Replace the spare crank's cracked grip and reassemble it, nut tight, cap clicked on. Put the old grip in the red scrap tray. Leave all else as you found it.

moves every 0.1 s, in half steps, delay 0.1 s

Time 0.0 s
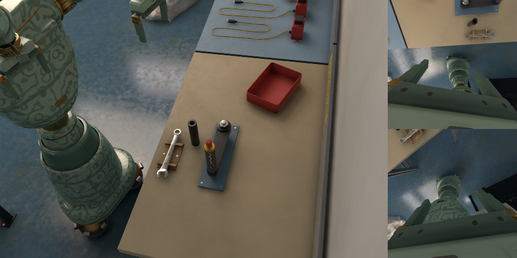C552 R362685441499600500447500415110e317647389 L449686493500600500447500415110e427650560

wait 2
B502499501
B505498502
R500500500 L500500500 B507497504
B509497505
B511496506
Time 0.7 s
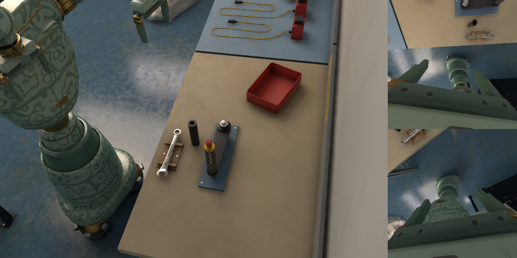C552 R364685440499600500448500415110e319647388 L450686492500600500448500414110e428650559

B513495507
B514494508
B516493509
B518492510
B520492511
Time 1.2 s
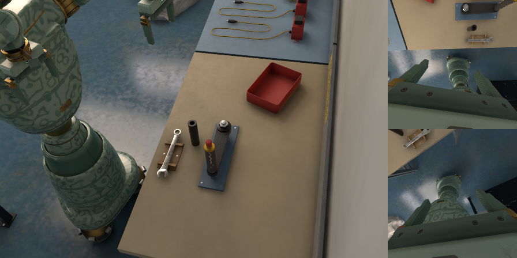C552 R371685435499600500451500413110e327647382 L456686490500600500451500413110e431650556

B522492512
B523491512
B525490513
B526490514
B526490515
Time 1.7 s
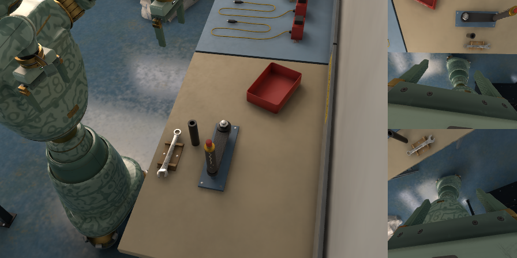C552 R382685427499600500455500411110e340647373 L464686486500600500455500411110e436650551

B527489515
B528489515
B528489515
B529488515
B529488516
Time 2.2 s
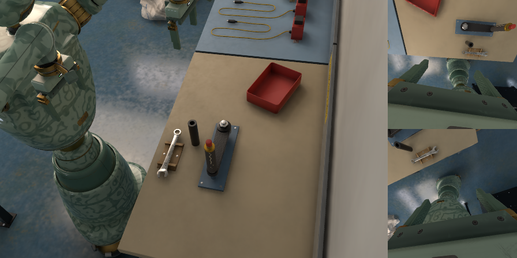C552 R397685419499600500460500408110e357647362 L475686482500600500460500408110e443650546

B529489516
B529489516
B528489515
B528489515
B527489515
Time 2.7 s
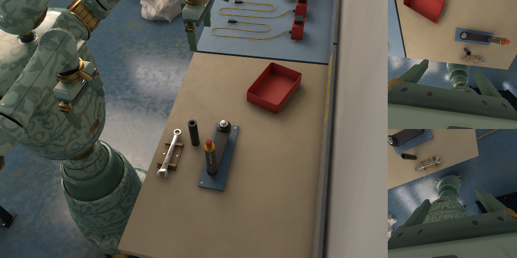C552 R412685411499600500465500406110e375647352 L487686479500600500465500406110e451650540

B526490514
B525490513
B524490513
B522491512
B521492512
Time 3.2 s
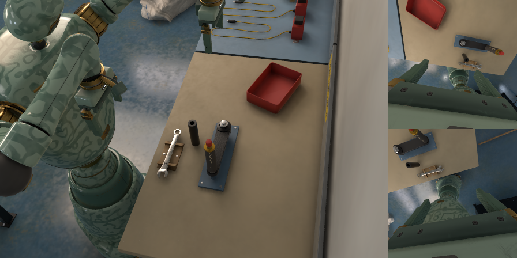C552 R425685405499600500470500405110e392647344 L497686476500600500470500405110e458650535

L498498501 B520492511
B518493510
B516494508
B514495507
B512495506
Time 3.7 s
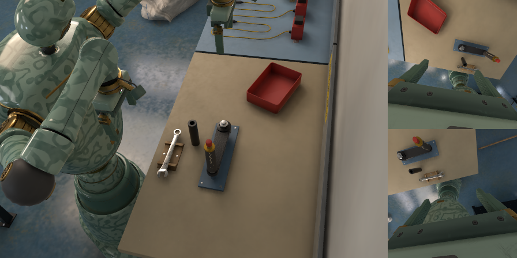C552 R435685400499600500473500404110e405647338 L504686474500600500473500404110e464650532

B510496506
B508497505
B506497503
hold
hold
